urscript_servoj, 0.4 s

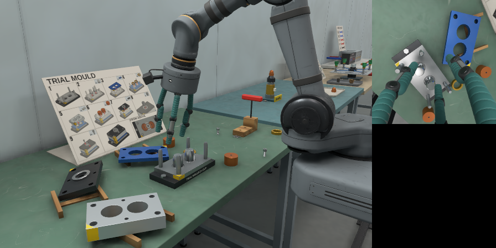R joints -59 48 9 112 -15 53 80, 501 202 123, 23 3 -97, 96 15 23, 68. Torso joints 698. Base. Camera -61 819 411, 60 -74 -30, -78 -63 -1
servoj([-1.0334, 0.8332, 0.1643, 1.9572, -0.2705, 0.9182, 1.3928])
rq_move(121)
set_torso([0.698])
set_base([0.000, 0.000, 0.0000])

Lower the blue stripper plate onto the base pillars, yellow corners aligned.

servoj([-1.0034, 0.8133, 0.1339, 2.0263, -0.2325, 0.7420, 1.1697])
rq_move(96)
